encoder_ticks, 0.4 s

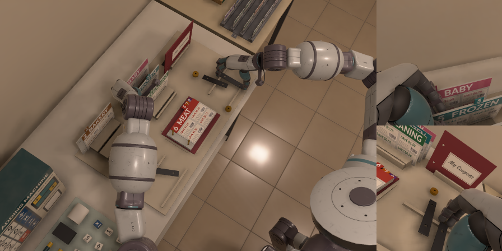R joints 104 72 -62 118 65 -70 39, 715 -333 34, -1 1 -100, 99 14 -1, 100, tips 21 -2 153, 30 118 155, 6 118 154. L joints 118 32 -69 87 63 -70 72, 923 16 114, 0 -46 -89, -99 -14 8, 15, tips 21 -40 153, 30 -76 154, 6 -74 154. Torso joints 282. Base. Camera 413 494 1386, 20 -37 -91, -76 -64 9
3230,2862,1342,3396,2789,1253,2497,100,21,-2,153,30,118,155,6,118,154,3387,2409,1267,3037,2764,1253,2863,15,21,-40,153,30,-76,154,6,-74,154,282,0,0,2048

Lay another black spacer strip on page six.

3230,2862,1342,3395,2788,1254,2497,88,21,8,153,30,117,155,6,118,154,3386,2408,1268,3031,2770,1252,2859,2,21,-48,153,30,-69,154,6,-68,154,282,0,0,2048
